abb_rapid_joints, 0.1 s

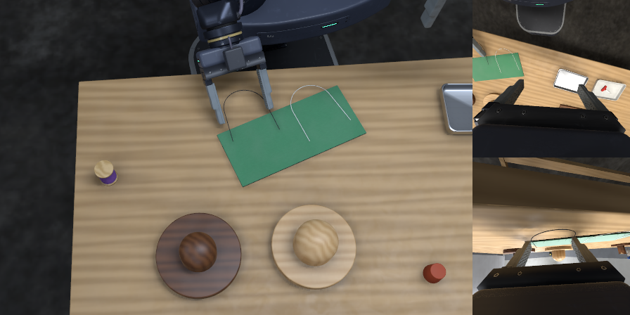R joints 6 5 7 149 -162 30 145, 407 -199 869, 80 8 -59, -11 99 0, 82. L joints -31 16 -5 77 -17 96 25, 424 135 1076, 0 0 -100, 0 100 0, 110. Torso joints 396. Camera 835 -328 1716, -37 10 -92, 23 97 1
T_ROB_R: MoveAbsJ [5.9,5.4,7.3,149.0,-162.5,29.7,145.0], vmax, fine, tool0;
T_ROB_R: g_MoveTo 82.1;
T_ROB_L: MoveAbsJ [-30.7,16.4,-5.3,76.6,-16.6,95.8,25.2], vmax, fine, tool0;
T_ROB_L: g_MoveTo 110.0;
Set_torso [396.4];

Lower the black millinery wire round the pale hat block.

T_ROB_R: MoveAbsJ [5.9,5.4,7.3,149.0,-162.4,29.6,145.0], vmax, fine, tool0;
T_ROB_R: g_MoveTo 93.1;
